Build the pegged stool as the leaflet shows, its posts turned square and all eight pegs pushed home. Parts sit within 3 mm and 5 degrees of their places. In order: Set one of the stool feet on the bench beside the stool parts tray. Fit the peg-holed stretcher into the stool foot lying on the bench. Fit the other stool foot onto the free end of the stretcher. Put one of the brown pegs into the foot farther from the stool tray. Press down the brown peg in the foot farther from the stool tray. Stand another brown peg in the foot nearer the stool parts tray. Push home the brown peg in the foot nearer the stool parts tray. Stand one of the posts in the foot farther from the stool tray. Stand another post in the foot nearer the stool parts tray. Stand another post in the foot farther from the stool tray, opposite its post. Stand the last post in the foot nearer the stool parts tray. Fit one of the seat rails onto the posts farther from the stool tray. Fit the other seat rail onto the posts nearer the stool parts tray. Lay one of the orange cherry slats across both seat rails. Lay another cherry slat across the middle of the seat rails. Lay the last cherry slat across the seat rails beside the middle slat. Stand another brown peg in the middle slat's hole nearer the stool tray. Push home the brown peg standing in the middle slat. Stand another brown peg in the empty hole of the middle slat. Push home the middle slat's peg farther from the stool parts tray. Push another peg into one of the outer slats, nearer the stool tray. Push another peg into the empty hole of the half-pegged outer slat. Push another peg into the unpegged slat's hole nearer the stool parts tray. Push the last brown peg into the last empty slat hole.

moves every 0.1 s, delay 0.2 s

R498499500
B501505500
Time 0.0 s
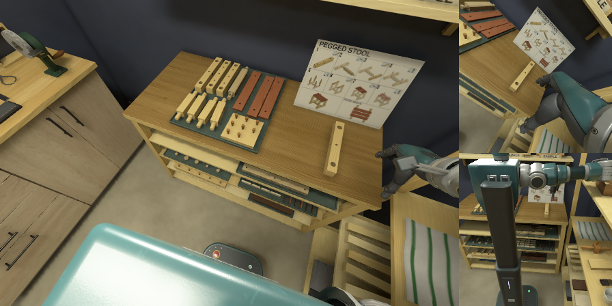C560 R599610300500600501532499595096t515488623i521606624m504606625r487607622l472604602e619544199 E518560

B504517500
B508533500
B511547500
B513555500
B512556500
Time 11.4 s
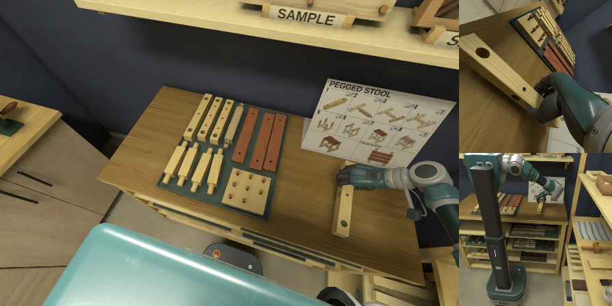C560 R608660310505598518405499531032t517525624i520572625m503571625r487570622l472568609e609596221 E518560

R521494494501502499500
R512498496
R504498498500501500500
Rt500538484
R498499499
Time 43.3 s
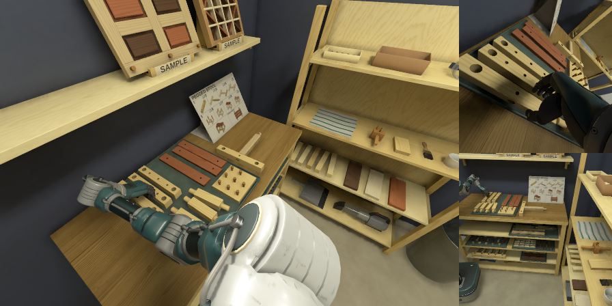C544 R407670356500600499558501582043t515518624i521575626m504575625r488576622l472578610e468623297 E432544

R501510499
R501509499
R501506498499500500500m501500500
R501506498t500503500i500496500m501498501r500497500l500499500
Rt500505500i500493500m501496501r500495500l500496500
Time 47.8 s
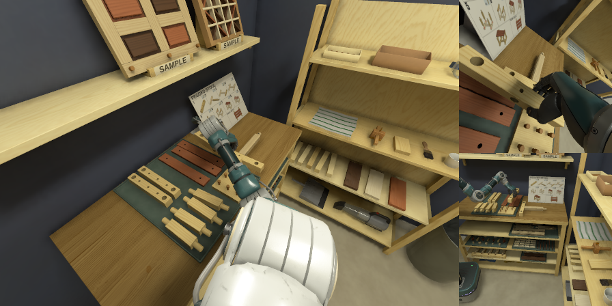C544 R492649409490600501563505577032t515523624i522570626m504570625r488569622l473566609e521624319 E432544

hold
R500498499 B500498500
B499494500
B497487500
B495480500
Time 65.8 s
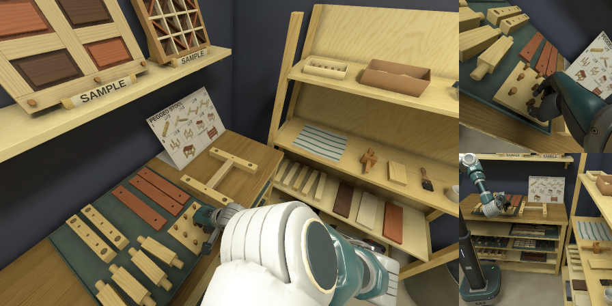C544 R475672328494600505418492557013t515527624i515566625m506544574r490540566l479539560e572616276 E432544

Rt500506500i500496500
hold
Rt500505500i500496500
Rt500504500i500496500
Rt500504500i500496500
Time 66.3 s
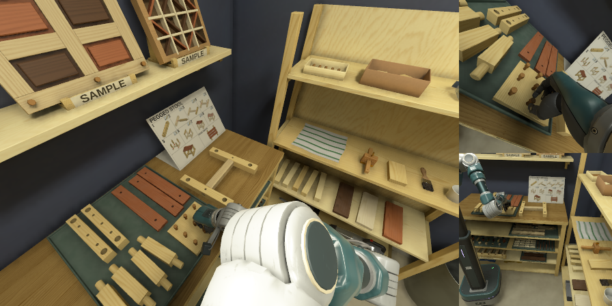C544 R475672328494600505418492557005t515533624i515562625m506543574r490540566l479539560e572616276 E432544

Rt500499500i500495500
Rt501512496i502489496m500500499r500500499l500500499
Rt503524490i504478490m500500497r500500497l501500497
Rt505535483i506471484
Rm500500497r500500497
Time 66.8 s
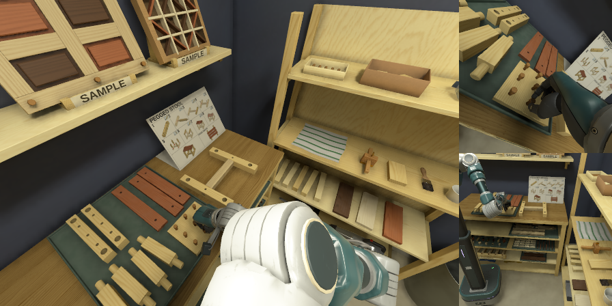C544 R475672328494600505418492557002t515534624i516558625m506544574r490540566l478539559e572616276 E432544

Rt504533484m500500497r500500497l501500498
Ri506471485m500500497l501500498
Rm500500497r500500497l500500498
Rm500500497r500500497l500500498
hold
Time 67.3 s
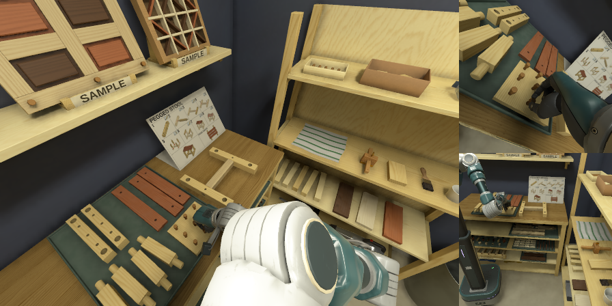C544 R475672328494600505418492557000t514536624i516558625m506544569r490540561l479539555e572616276 E432544

R499494499m500500497r500501497l500501498
R499483499
R501473504t505532485m500500497l500501498
R503468511500501501500
R509473524500502502500m500501498r499501499l500501499
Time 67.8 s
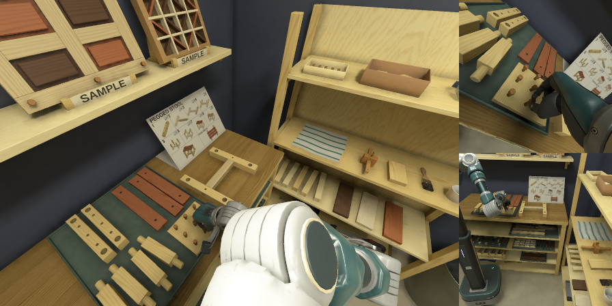C544 R475668328494600505418492557000t514536624i516558625m507544565r490541557l479540552e573615277 E432544

R515483539500504503500
R520492551500505503500
R521495555501505504500r500502499
R522495555501505504500
R522495555501505504500e501488519
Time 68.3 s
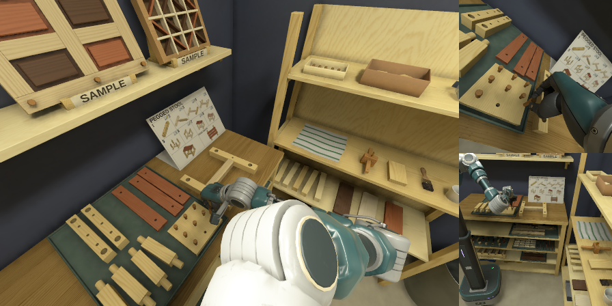C544 R482658345489599505422488561001t514536624i516558625m507545563r490542556l478541551e577607286 E432544

R521495556501506504500e495500514
R520496555501506504500e491505513
R520496555501505503500e492499521
R520496555501505503500
R520498556500505502500
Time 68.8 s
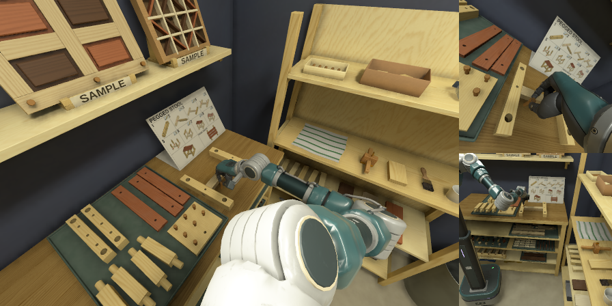C544 R492656373482598507429482568001t514536624i516558625m507545563r490543556l478541551e577603295 E432544

R518498556500505501500
R516499557500504500500
R513501557500503498500t506532484
R508505556499502495500
R502508554498501491500
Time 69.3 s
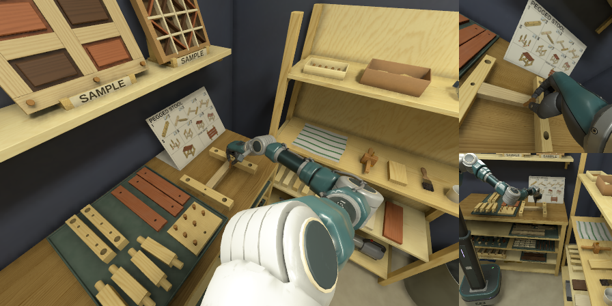C544 R502655401480598508434481573001t514536624i516558625m507545563r490543556l478541551e572599310 E432544

R498511546498501489500
R498512533499501491500
R499510517500500494500
R501504505
hold
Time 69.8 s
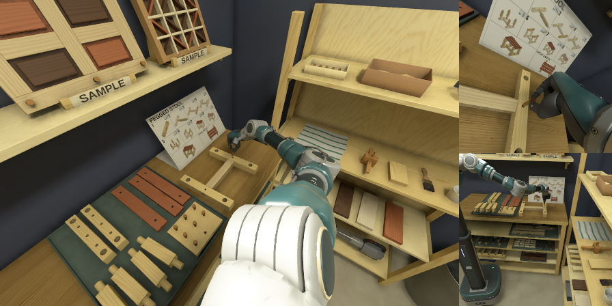C544 R503660423493600504434492574000t515536624i516558625m507545563r490543556l478541551e556595329 E432544

R501499497
hold
hold
hold
hold
R500499498
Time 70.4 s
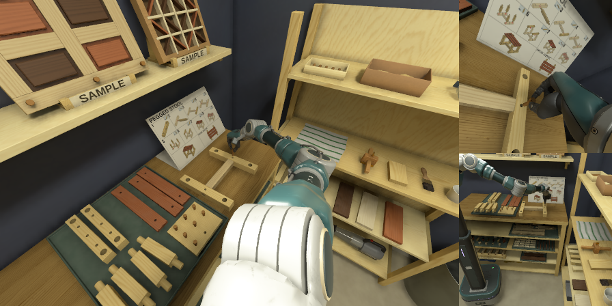C544 R503661424494600505433492574000t515536624i516558625m507545563r490543556l478541551e553595331 E432544

R500500498
R500502497501500501500
R499503496502500501500
R499503496503500501500
R499501497
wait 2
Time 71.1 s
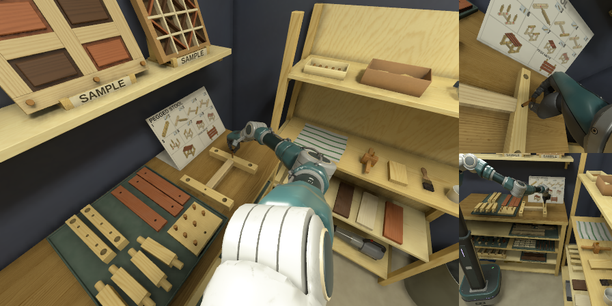C544 R503662424493600507433490574000t515536624i516558625m507545563r490543556l478541551e553596330 E432544

hold
hold
R500499498
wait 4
R500498496
hold
hold
hold
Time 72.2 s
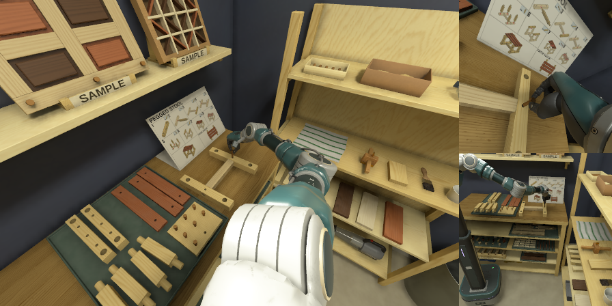C544 R503662423493599508433490574000t515536624i516558625m507545563r490543556l478541551e554597329 E432544

R501500497
R501501496500500501500
R501503496
R500503497
R500504498
R499503498
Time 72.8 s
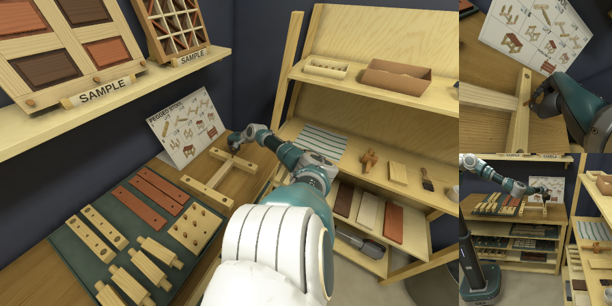C544 R503663423492599508433489574000t515536624i516558625m507545563r490543556l478541551e554597328 E432544

R500503498
hold
hold
hold
R500505498
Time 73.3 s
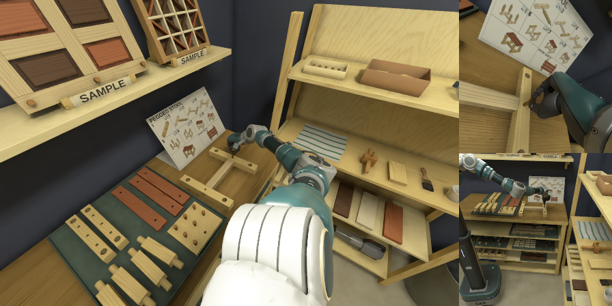C544 R503664423492599508433489574000t515536624i516558625m507545563r490543556l478541551e554598329 E432544

R500507498
R500507497t506531485
hold
hold
hold
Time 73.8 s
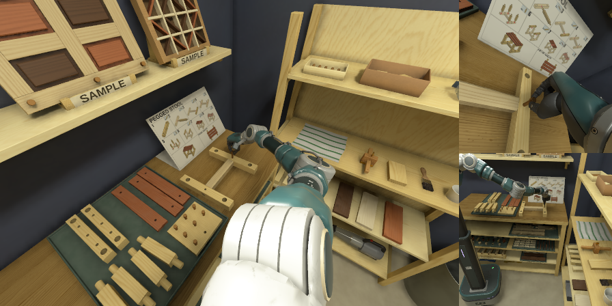C544 R503664424491599508433488574000t515537624i516559625m507545563r490543556l478541551e553598329 E432544

R500509497
R501511497
R501513497
R501514496
R500513497t503531485i506470484
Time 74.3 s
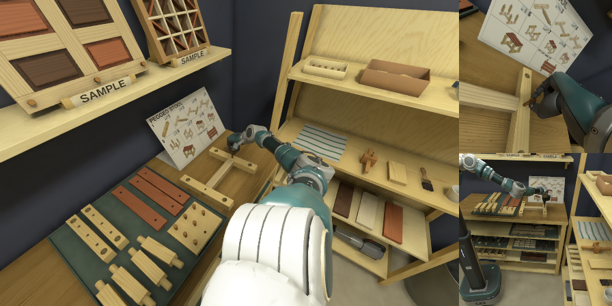C544 R502664424491599509433488573000t515537623i516559625m507545563r490543556l478541551e552599330 E432544

Rt502524488i505476487
Rt498495503i499506503m500499511r500497510l501498509
Rt499498503i499503503
Rt499499502i500501502
Rt499502501i500496500l500500502
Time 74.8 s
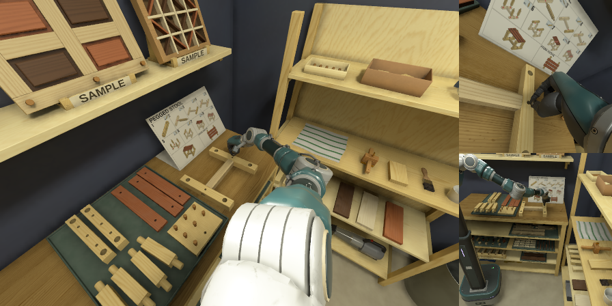C544 R503668423492599507433489574000t516543622i517553624m507544565r490542558l478541553e552600328 E432544

Rt500507498i501491497
Rt502520492i504479491m500500497r500500498l500500497
Rt502522490i504478490r500500497l501500497
Rt502514495i503486495m500500497r500500498l501500498
Rt502509496i502490496r500500499
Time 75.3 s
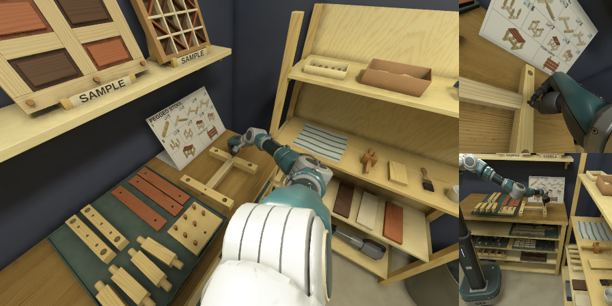C544 R503668423492599508433489574000t515543624i516552625m507544573r490540565l479539559e552600328 E432544

Rt501498499i500500499m500500501r500500501l500500501
Rt500487500i498510500m500500503r500500502l500500502
Rt500485500i498514501m500500504
Ri498511501r500500502
Rt500494500l500500501
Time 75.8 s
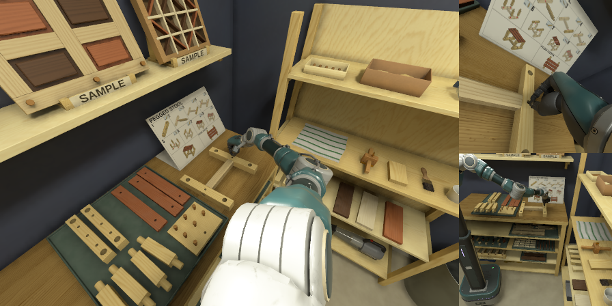C544 R503668423492599508433489574000t515540624i517554625m507544572r490540564l479539558e552600328 E432544

Rt500499500
hold
R500495498
R500488498
R499482498
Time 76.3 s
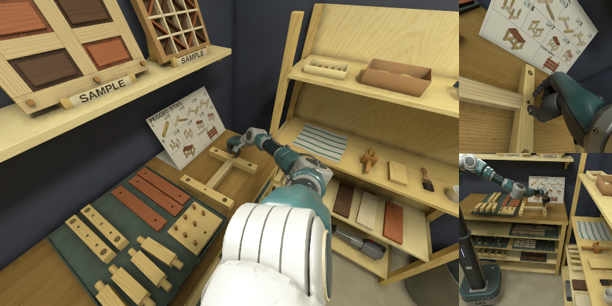C544 R503668423492599508433489574012t515528624i515565626m507544575r490540566l479539560e552600328 E432544

R499479498
R500480498
R500481498
R500487498
hold
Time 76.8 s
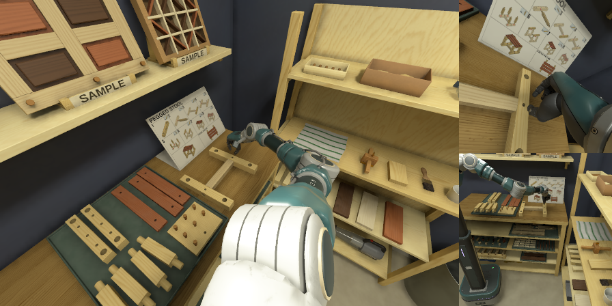C544 R503661423492599508433489574012t515528624i515565626m507544575r490540566l479539560e555596328 E432544

Rt500501501
R499499498
Rt500501500
hold
hold
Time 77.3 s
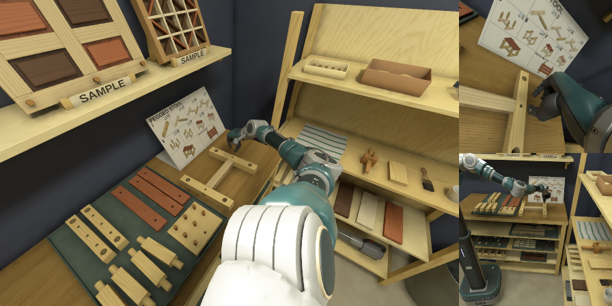C544 R503658423492599508433489574011t515529625i515565626m507544575r490540566l479539560e556595328 E432544

hold
R503498500500504501500
R506497501500508503500
R509496503500513504500
R512496503500516505500
R513495504500519505500
